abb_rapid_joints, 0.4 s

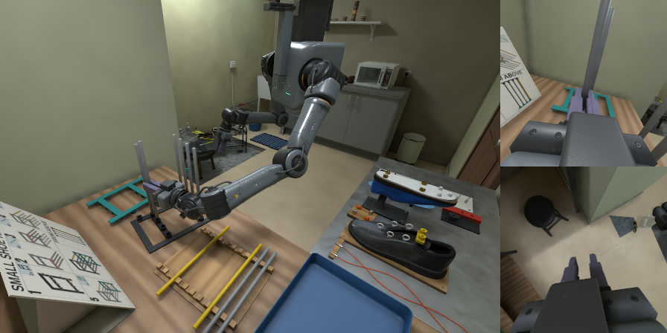R joints -22 8 -9 128 -3 -88 3, 353 -207 45, 30 0 -96, 21 -98 6, 24. L joints 33 27 -8 50 -55 26 10, 697 267 178, 68 -73 0, -73 -68 0, 10. Torso joints 482. Base. Camera 585 985 644, -29 -81 -51, -95 32 3
T_ROB_R: MoveAbsJ [-21.9,7.7,-9.3,128.0,-3.3,-88.2,2.6], vmax, fine, tool0;
T_ROB_R: g_MoveTo 24.0;
T_ROB_L: MoveAbsJ [33.1,27.0,-7.6,50.1,-54.8,25.7,10.2], vmax, fine, tool0;
T_ROB_L: g_MoveTo 10.1;
Set_torso [482.4];
Set_base [0.0,0.0,0.0];

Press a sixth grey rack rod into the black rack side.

T_ROB_R: MoveAbsJ [-21.9,7.7,-9.3,127.9,-3.3,-88.3,2.6], vmax, fine, tool0;
T_ROB_L: MoveAbsJ [33.8,26.9,-8.5,48.6,-54.9,26.5,9.6], vmax, fine, tool0;
T_ROB_L: g_MoveTo 0.2;
Set_base [-0.1,0.2,0.0];
